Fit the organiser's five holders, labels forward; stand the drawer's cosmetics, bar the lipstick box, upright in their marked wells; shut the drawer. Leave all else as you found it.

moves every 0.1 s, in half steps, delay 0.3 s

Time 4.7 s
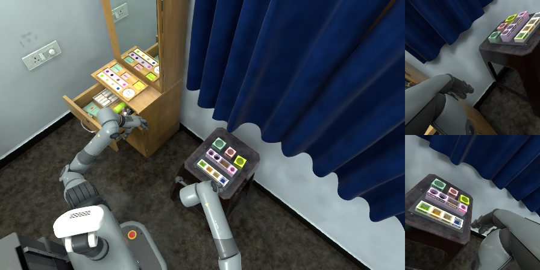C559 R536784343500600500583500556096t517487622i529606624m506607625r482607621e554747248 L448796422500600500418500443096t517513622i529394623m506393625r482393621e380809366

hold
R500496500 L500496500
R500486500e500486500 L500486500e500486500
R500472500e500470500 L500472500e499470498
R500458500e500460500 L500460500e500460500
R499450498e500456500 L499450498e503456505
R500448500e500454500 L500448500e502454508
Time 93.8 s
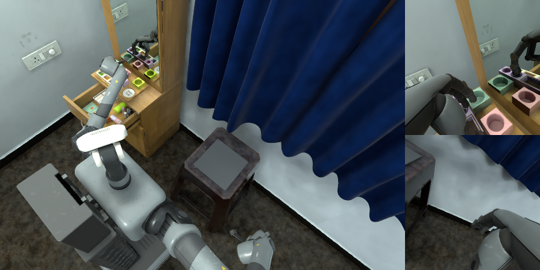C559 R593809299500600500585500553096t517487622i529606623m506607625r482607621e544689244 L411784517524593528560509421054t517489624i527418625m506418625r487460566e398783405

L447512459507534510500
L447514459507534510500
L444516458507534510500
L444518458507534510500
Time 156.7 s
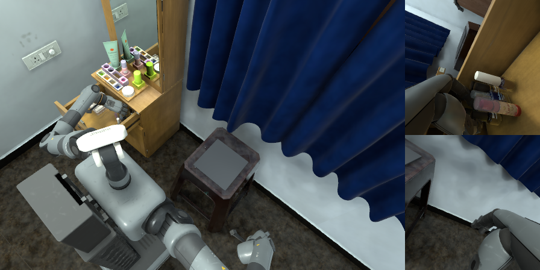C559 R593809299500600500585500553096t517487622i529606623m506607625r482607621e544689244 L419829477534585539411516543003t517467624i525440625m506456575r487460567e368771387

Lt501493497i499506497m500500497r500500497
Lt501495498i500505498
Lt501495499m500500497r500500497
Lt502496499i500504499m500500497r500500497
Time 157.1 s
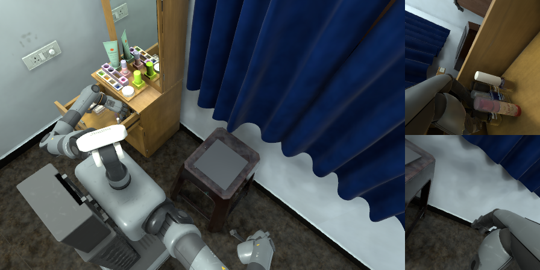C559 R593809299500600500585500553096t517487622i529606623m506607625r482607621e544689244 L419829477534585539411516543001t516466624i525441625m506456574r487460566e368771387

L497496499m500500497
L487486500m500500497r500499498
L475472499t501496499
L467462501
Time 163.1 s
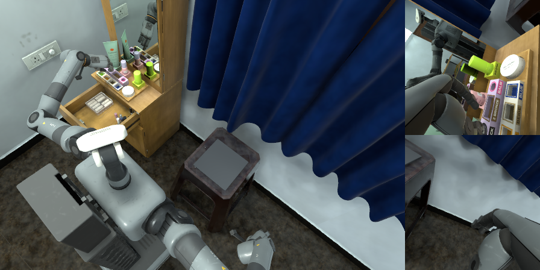C559 R593809299500600500585500553096t517487622i529606623m506607625r482607621e544689243 L399782509509590542405520477010t516472623i525435625m506456575r487460566e360749401

L520556423473476495500
L524558426475476494500
L528560430476474496500
L535560436476474496500
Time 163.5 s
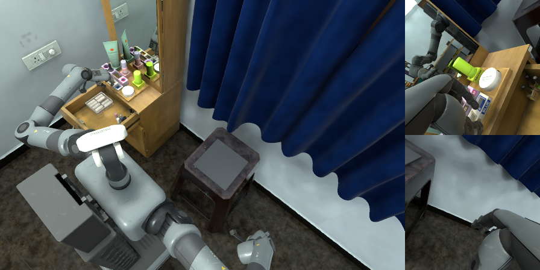C559 R593809299500600500585500553096t517487622i529606623m506607625r482607621e544689244 L401793491506596526412517455010t516472623i525435625m506456575r487460566e354749386

L540558445475474494500
L543558456475476494500
L540554469478478495500
L535542481483482497500
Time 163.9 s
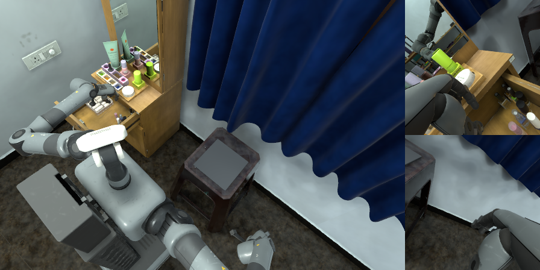C559 R593809299500600500585500553096t517487622i529606623m506607625r482607621e544689244 L408806476506599509423510437010t516472623i525435625m506456575r487460566e352749377

L524528490487488497500
L512512497495494498500
L502504499
hold
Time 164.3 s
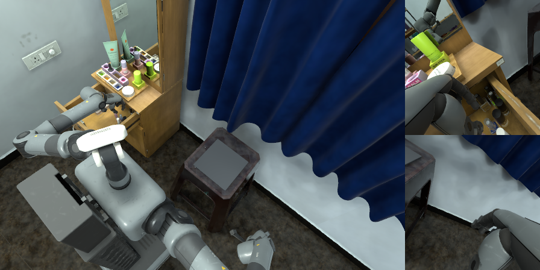C559 R593809299500600500585500553096t517487622i529606623m506607625r482607621e544689243 L417817469509599494435501424010t516472623i525435625m506456575r487460566e354754377

hold
L497512499498500501500t500502500i500498500
L494524496
L495528498
L497526499500502500500
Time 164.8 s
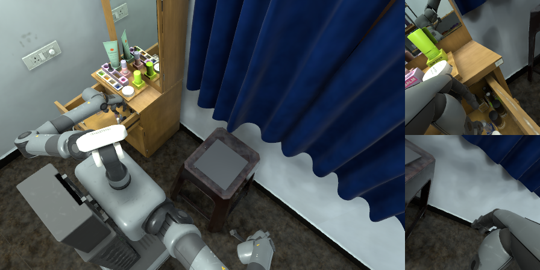C559 R593809299500600500585500553096t517487622i529606623m506607625r482607621e544689243 L417818469509599494435501424010t516472623i525435625m506456575r487460566e354754377

L499524498
L500518500
L500510500
L500504500
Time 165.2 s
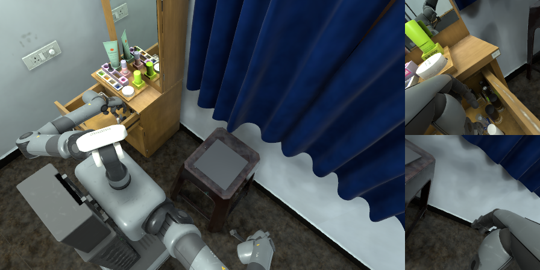C559 R593809299500600500585500553096t517487622i529606623m506607625r482607621e544689244 L416824468508599493434500424013t516474624i525433625m506456575r487460566e355756378

hold
hold
Lt501497500i500503500
Lt500495500i499505500
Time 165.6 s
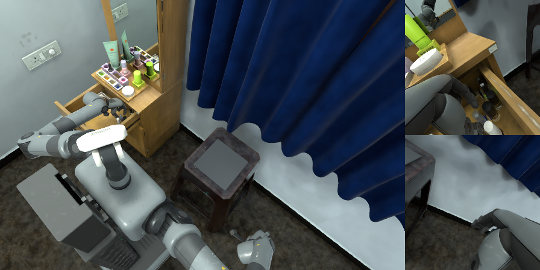C559 R593809299500600500585500553096t517487622i529606623m506607625r482607621e544689244 L416826468508599493435500424013t516474624i525433625m506456575r487460566e355757378

Lt500495500
Lt500495500i500505500
Lt500496500i499505500
Lt500496500i499505500
Lt500496500i499506500
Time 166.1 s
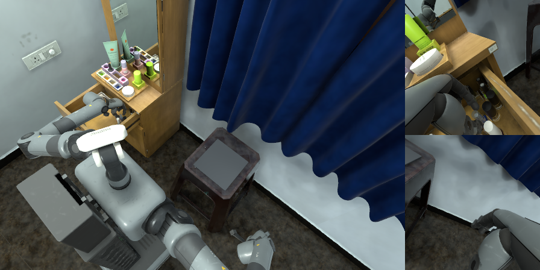C559 R593809299500600500585500553096t517487622i529606623m506607625r482607621e544689244 L416826468508599493434500424005t517469624i525438625m506456575r487460566e355757378

Lt501498499i500503499
Lt501494498i500506497m500500498r500500498
Lt501492497i499507496m500500497r500500497
Lt501491497i499508497
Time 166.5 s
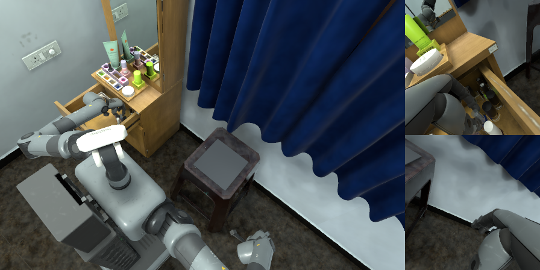C559 R593809299500600500585500553096t517487622i529606623m506607625r482607621e544689244 L416826468508599493434500424002t516467624i524441626m506456575r487460566e355757378

Lm500500497r500500497
L500496500t502492498m500500497r500500497
L501484502m500500497
L502472504m500500497r500500497
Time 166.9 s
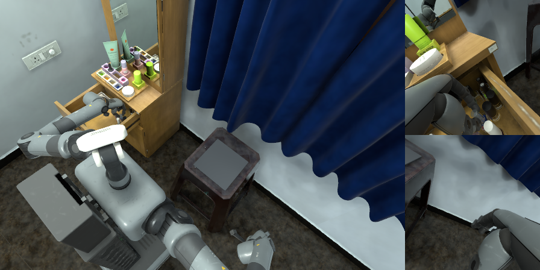C559 R593809299500600500585500553096t517487622i529606623m506607625r482607621e544689244 L416826468508599493434500424000t516466623i524442625m506456572r487460563e355757378

L504464503
L504458503m500500497r500499497
L503454501
L504452503m500500497r500499498
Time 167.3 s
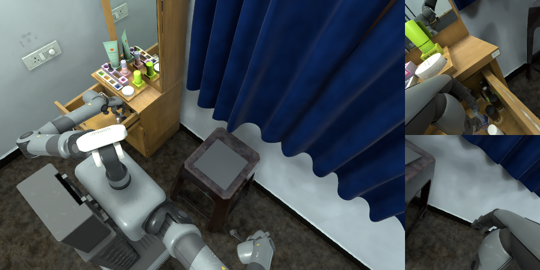C559 R593809299500600500585500553096t517487622i529606623m506607625r482607621e544689244 L417822469508599493434500424000t516466623i524442625m506456568r487460560e355755378

L504448503
L505442502500498500500
L505426502t503492498m500499498r500499499
L508408503e491472509
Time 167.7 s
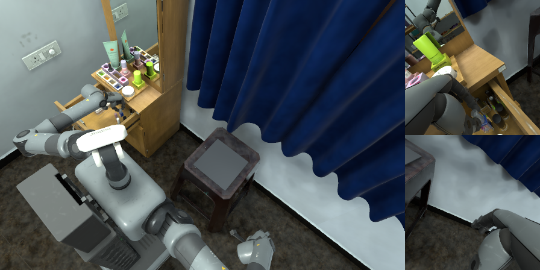C559 R593809299500600500585500553096t517487622i529606623m506607625r482607621e544689243 L418810469508599493435500424000t516466623i524442625m506456565r487458557e353751378

L506398504e491468513
L506394504
L504394507499498498500
L503394510
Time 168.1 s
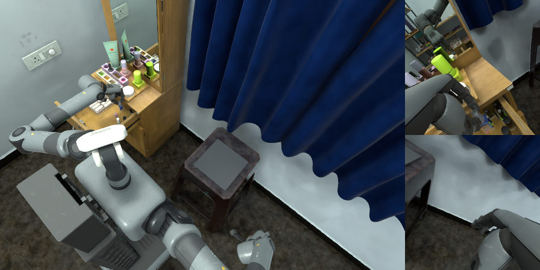C559 R593809299500600500585500553096t517487622i529606623m506607625r482607621e544689244 L419791470509599493435501424001t516466623i524442625m506455563r486458556e351746379

L499394516
L494396525499498498500e502470537
L490406543501496497500e507464546
L485426561e513466554
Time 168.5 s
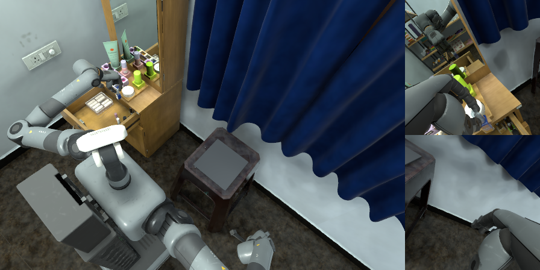C559 R593809299500600500585500553096t517487622i529606623m506607625r482607621e543689244 L420770472510599494436501423001t516466623i524442625m506455563r486458556e351743383

L482476578501498497500
L481526588501496497500
L481562579
L484584563502498499500
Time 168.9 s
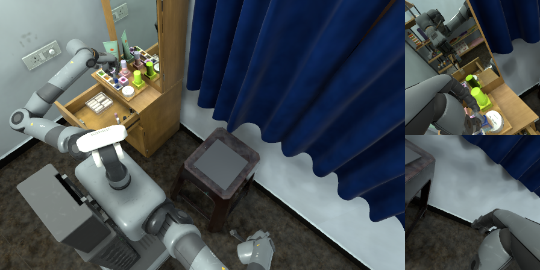C559 R593809299500600500585500553096t517487622i529606623m506607625r482607621e543689244 L417752483511599494438503422001t516466623i524442625m506455563r486458556e353736393

L487594542
L488592526502498499500e504512505
L491576509
L492554497
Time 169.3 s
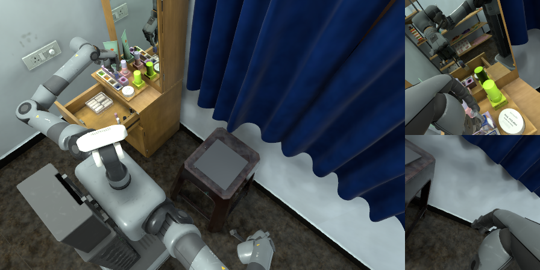C559 R593809299500600500585500553096t517487622i529606623m506607625r482607621e543689244 L413769499512599494439503421001t516466623i524442625m506455563r486458556e357735402

L495528494
L498510496
hold
hold
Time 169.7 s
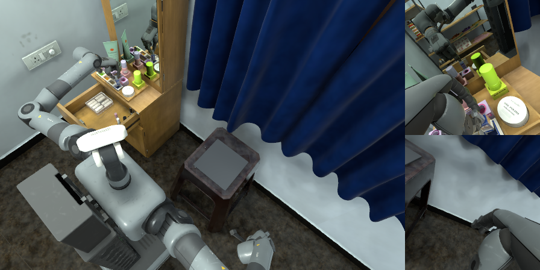C559 R593809299500600500585500553096t517487622i529606623m506607625r482607621e543689244 L411781500513599495440503420001t516466623i524442625m506455563r486458556e357737401

L500500500500496500500
L498502501499490503500
L498504501499488503500
L498504501499490503500
L498508501498494501500
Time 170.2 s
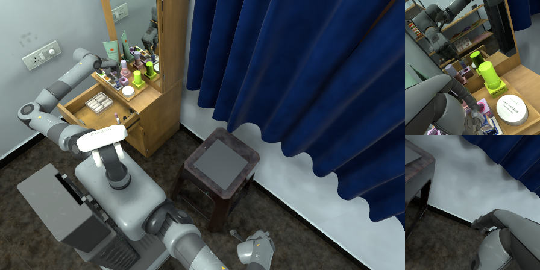C559 R593809299500600500585500553096t517487622i529606623m506607625r482607621e543689244 L411781500513599495441503419001t516466623i524442625m506455563r486458556e357737400

L500510500
L500512500
L500514500
L500516500
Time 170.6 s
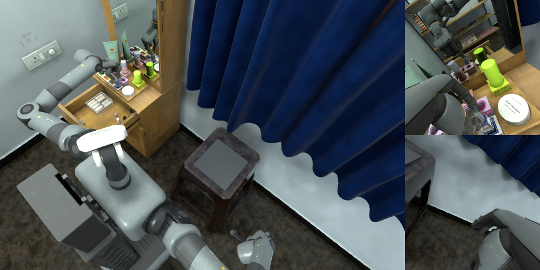C559 R593809299500600500585500553096t517487622i529606623m506607625r482607621e543689244 L411783500511599495447502416001t516466623i524442625m506455563r486458556e356737400

L500516500
L500510500
hold
hold
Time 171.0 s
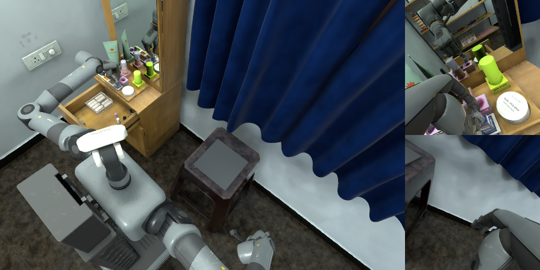C559 R593809299500600500585500553096t517487622i529606623m506607625r482607621e543689244 L411786500512599495446502416001t516466623i524442625m506455563r486458556e357738400

Lt502494499i499506498
Lt501498500i500502500
Lt500501500i500499500
Lt500501500i500499500
Lt500502500i500498500
Lt500502500i500497500
Lt500505500i500495500m500501502r500501502
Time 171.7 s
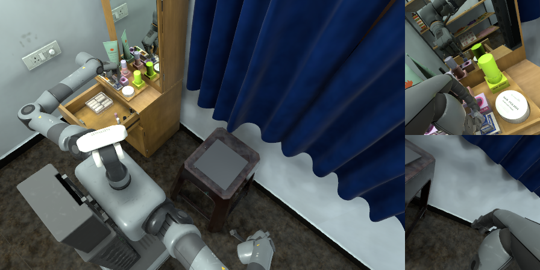C559 R593809299500600500585500553096t517487622i529606623m506607625r482607621e543689244 L411787500511599495446502416003t516467623i525441625m506455563r486458556e357738400

Lm500501506r500501505
Lt501503500r500500506
Lm500500506r500501505
L498498501m500500506r500501505
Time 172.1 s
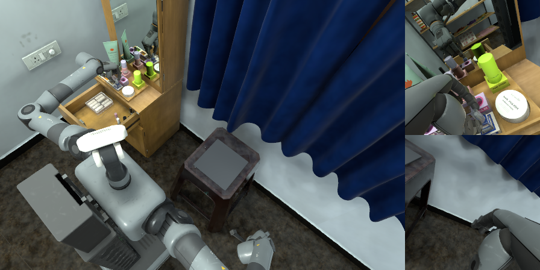C559 R593809299500600500585500553096t517487622i529606623m506607625r482607621e543689244 L411787500511599495446502416009t516471624i525436625m506456565r487458558e357738400

L495484507m500500505r500501504
L493466508m500500504
L500454491502500504500r500500502
L510456466504502505500e485484478
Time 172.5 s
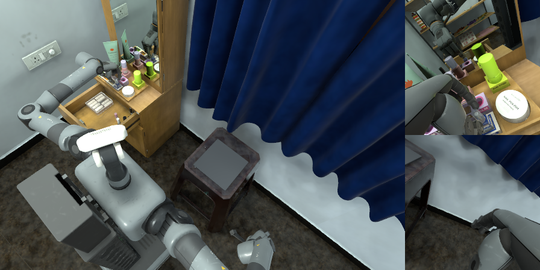C559 R593809299500600500585500553096t517487622i529606623m506607625r482607621e543689244 L410786501512599495446502416010t517472623i525435625m506456573r487459565e357738400

L512488438505504506500e477500453
L509526420504504509500
L501558420504502507500
L492576430504502505500
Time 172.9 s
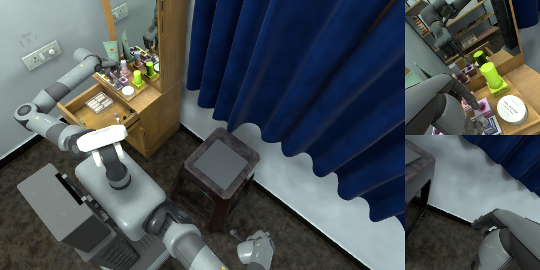C559 R593809299500600500585500553096t517487622i529606623m506607625r482607621e543689243 L412778494508600497445502416010t517472623i525435625m506456575r487459567e354736395

L488588444504504505500e497550439
L487594455503504505500e504552449
L490594462502502504500
L493590468502502504500
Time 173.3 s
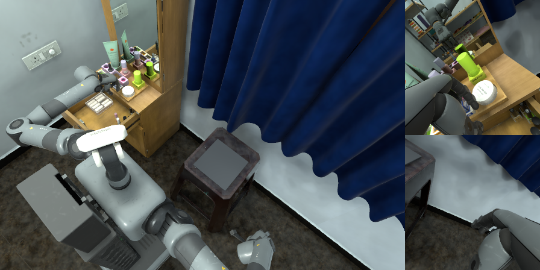C559 R593809299500600500585500553096t517487622i529606623m506607625r482607621e544689244 L411791480504600500444503417010t517472624i525435625m506456575r487459567e351741384

L498574472
L501552479501500502500
L501528488
hold
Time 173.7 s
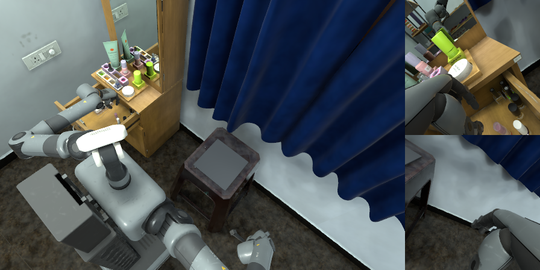C559 R593809299500600500585500553096t517487622i529606623m506607625r482607621e544689243 L409813471501600502442502419010t517472624i525435625m506456575r487459567e352751373

L500500500
hold
L500502500t500502500i500497500
L502514499t500504500i500496500
L502526499499502498500
L502530499
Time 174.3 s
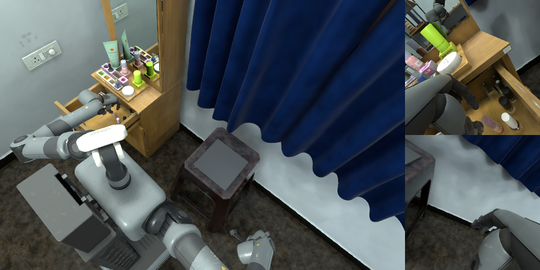C559 R593809299500600500585500553096t517487622i529606623m506607625r482607621e544689243 L409816470500600502442502419010t517472624i525435625m506456575r487459567e353753372

L502528499
L500526500
L500520500
L500512500
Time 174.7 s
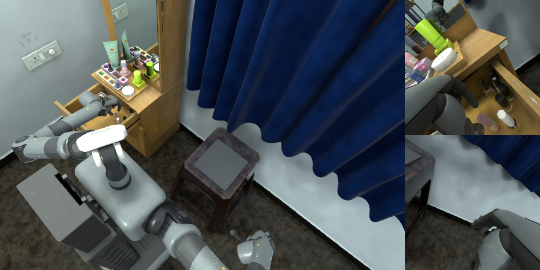C559 R593809299500600500585500553096t517487622i529606623m506607625r482607621e544689243 L409821469501600502441502419016t517476624i525432625m506456575r487459567e353754372

hold
L500500500
hold
Lt500496500i500504500
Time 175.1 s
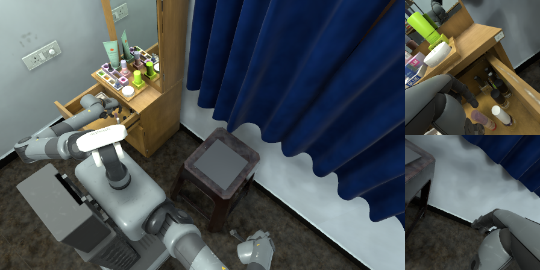C559 R593809299500600500585500553096t517487622i529606623m506607625r482607621e544689243 L409825469501600502441502419016t517476624i525431625m506456575r487459567e354756372

Lt500494500i499506500
hold
Lt500495500i499506500
Lt500496500i499506500
Lt500496500i499506500
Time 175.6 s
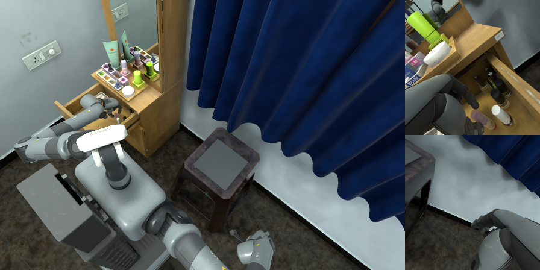C559 R593809299500600500585500553096t517487622i529606623m506607625r482607621e544689243 L409825469501600502441502419010t517472624i525436625m506456575r487459567e354756372

Lt500499500i500503499
Lt501495498i500506497m500500499r500500499
Lt501492497i499508496m500500497r500500497
Li499507497
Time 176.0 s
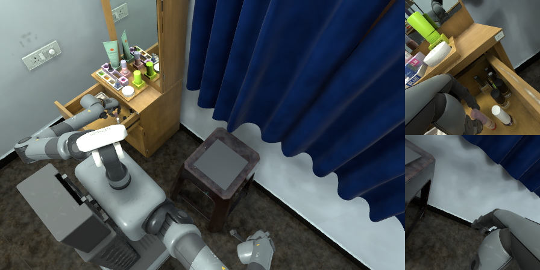C559 R593809299500600500585500553096t517487622i529606623m506607625r482607621e544689243 L409825469501600502441502419005t516470624i525440626m506456575r487459567e354756372

L498496501t501491498i499507498m500500497r500500497
L495482504500498500500m500500497r500500497
L492464511t502492498m500500497r500500497
L492440515500496500500i499508497m500500497r500500497
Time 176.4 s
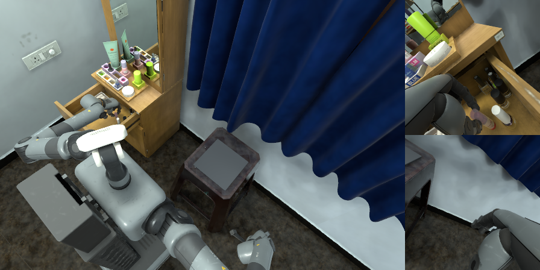C559 R593809299500600500585500553096t517487622i529606623m506607625r482607621e544689243 L409825469501600502441502419004t516469623i525441624m506456572r487459564e354756372

L494418519502494499500
L499404521502494499500m500500497r500500497
L506400522500494500500
L512400525499492498500
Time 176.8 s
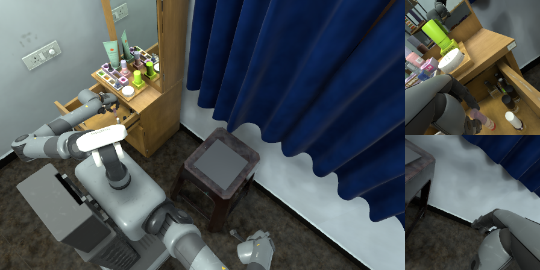C559 R593809299500600500585500553096t517487622i529606623m506607625r482607621e544689243 L408815472501600502443503418004t516468623i525441625m506456569r487459561e353753373

L518400531499492498500t503492499i499508498m500500497r500499498
L526406539500490500500
L533414549502490499500e509474563
L537430562501488497500t502492498m500499499r500498499e514468573
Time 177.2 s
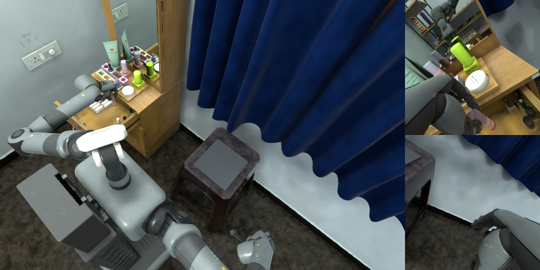C559 R593809299500600500585500553096t517487622i529606623m506607625r482607621e544689243 L409794477502600503448504414004t516469623i525441625m506456566r487459558e351748376

L537446575501486497500
L530470583501484497500
L517490585503486496500
L504506567504490498500
